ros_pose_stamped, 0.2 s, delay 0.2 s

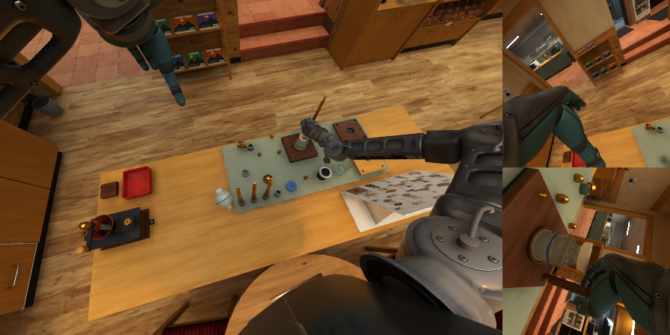R 493 -544 128, 56 -72 -41, 79 61 0, 30, tips 15 25 124, 23 69 125, 6 69 125, -10 41 66. L 531 -39 564, 0 0 -100, -100 0 0, 96, tips 15 12 123, 21 -106 124, 4 -106 125, -13 -107 122. Head -31 67. Camera 210 -30 793, 33 -20 -92, -52 -86 0
right_pose: {position: {x: 0.4933, y: -0.5441, z: 0.1285}, orientation: {x: 0.369, y: 0.754, z: -0.240, w: 0.487}}
right_gripper: {position: 0.0297}
right_thumb: {thumb_x: 0.0154, thumb_y: 0.0246, thumb_z: 0.1241}
right_index: {index_x: 0.0234, index_y: 0.0693, index_z: 0.1253}
right_middle: {middle_x: 0.0062, middle_y: 0.0692, middle_z: 0.1254}
right_ring: {ring_x: -0.0097, ring_y: 0.0405, ring_z: 0.0658}
left_pose: {position: {x: 0.5312, y: -0.0386, z: 0.5636}, orientation: {x: 0.708, y: -0.707, z: 0.000, w: 0.000}}
left_gripper: {position: 0.0960}
left_thumb: {thumb_x: 0.0151, thumb_y: 0.0120, thumb_z: 0.1231}
left_index: {index_x: 0.0211, index_y: -0.1057, index_z: 0.1242}
left_middle: {middle_x: 0.0040, middle_y: -0.1062, middle_z: 0.1253}
left_ring: {ring_x: -0.0125, ring_y: -0.1069, ring_z: 0.1216}
head: {pan: -0.541, tilt: 1.171}

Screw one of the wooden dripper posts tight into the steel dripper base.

right_pose: {position: {x: 0.4955, y: -0.5407, z: 0.1296}, orientation: {x: 0.372, y: 0.754, z: -0.237, w: 0.487}}
right_gripper: {position: 0.0205}
right_thumb: {thumb_x: 0.0154, thumb_y: 0.0286, thumb_z: 0.1240}
right_index: {index_x: 0.0234, index_y: 0.0643, index_z: 0.1253}
right_middle: {middle_x: 0.0062, middle_y: 0.0642, middle_z: 0.1254}
right_ring: {ring_x: -0.0098, ring_y: 0.0408, ring_z: 0.0656}
left_pose: {position: {x: 0.5312, y: -0.0387, z: 0.5637}, orientation: {x: 0.707, y: -0.707, z: 0.000, w: 0.000}}
